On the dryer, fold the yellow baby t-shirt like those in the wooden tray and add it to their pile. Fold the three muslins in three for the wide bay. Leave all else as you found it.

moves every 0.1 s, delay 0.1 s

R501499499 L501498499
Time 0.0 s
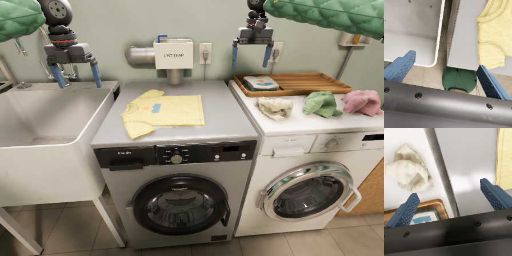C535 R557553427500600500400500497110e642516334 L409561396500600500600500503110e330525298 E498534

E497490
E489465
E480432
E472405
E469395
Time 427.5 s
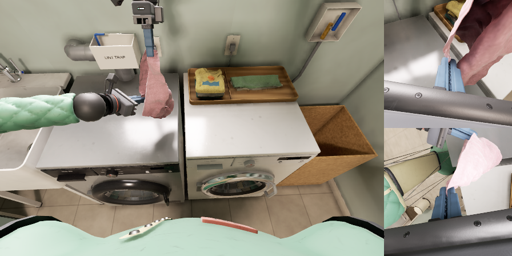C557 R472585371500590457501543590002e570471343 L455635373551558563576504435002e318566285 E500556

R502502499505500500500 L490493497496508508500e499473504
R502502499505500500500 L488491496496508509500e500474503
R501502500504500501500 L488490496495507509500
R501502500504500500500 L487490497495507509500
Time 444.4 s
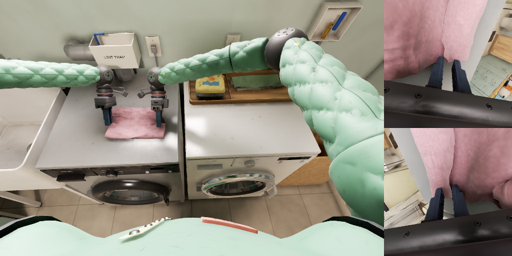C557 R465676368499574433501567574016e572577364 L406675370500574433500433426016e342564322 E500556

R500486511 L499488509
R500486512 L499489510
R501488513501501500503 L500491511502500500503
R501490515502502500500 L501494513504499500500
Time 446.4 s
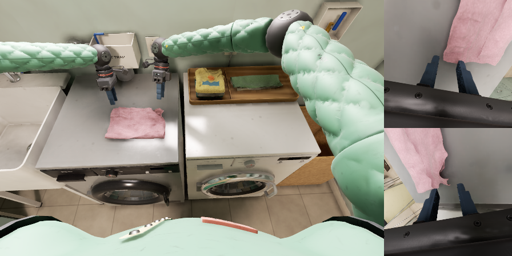C557 R465664401490584446515555582033e570568366 L408670399503593462508462408032e344560325 E500556

R501499499500500500500
hold
R501498499
hold
hold
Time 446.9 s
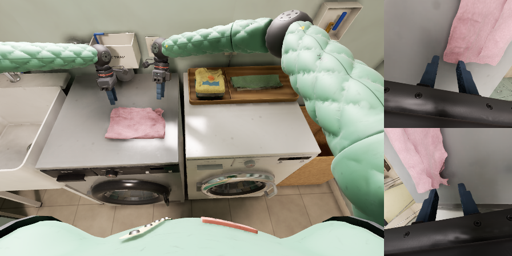C557 R465664401490584446515555582036e570568366 L408670399503593462508462408032e344560325 E500556

hold
hold
R501499498499505500500 L501500499504501500500
R501500496498511501504 L501501498508502501500
R502502495497514501500 L501502496509502501500
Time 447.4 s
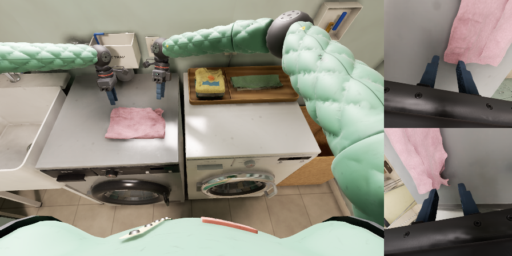C557 R465664400487583446519556581036e571568366 L408671399503594465507465406032e343560324 E500556

R503503493497514502506 L501502495509502501500
R502504492497513502500 L501505495509503500500
R503506492497513502500 L501506494510503500500e497503496
R503507492497514501500 L502506493510502501500e497503496
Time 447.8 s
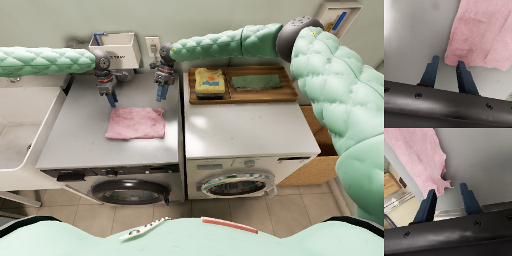C557 R466666398475580446533560573042e578571365 L408673397501598478504478403032e339560320 E500556

R503507492497514501504 L502505494509502501500e497503496
R502506492497513502500 L502506495509502500500e498504497
R501506493497512502500 L501505497509502500500
R500506494498508501500 L502504497
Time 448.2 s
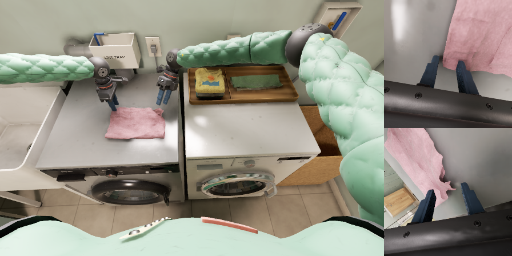C557 R466670395462577449546564562046e587575363 L409677396500600493501493400032e335559315 E500556

R499508493 L502505497502501500500
R498507495 L501505499
R497508495 L501505499
R497506495 L502505498
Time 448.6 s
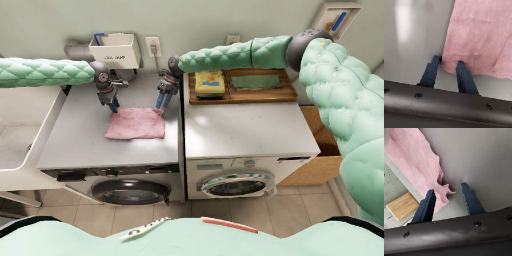C557 R465674394460576449548565560046e588577362 L409679395500600495500495400032e335560315 E500556

R497504494 L502504497
R497501493 L502502498
R497499493 L502501498
R497498493
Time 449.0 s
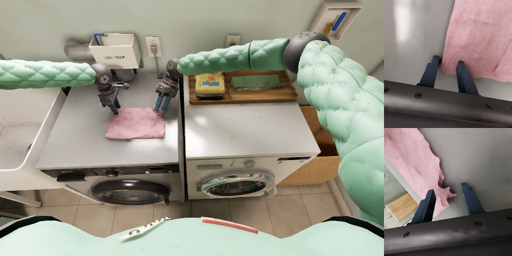C557 R464676391460576449547565560046e587579362 L409681395500600495500495400032e336561316 E500556

R497499494
R497499495
R498499496
hold
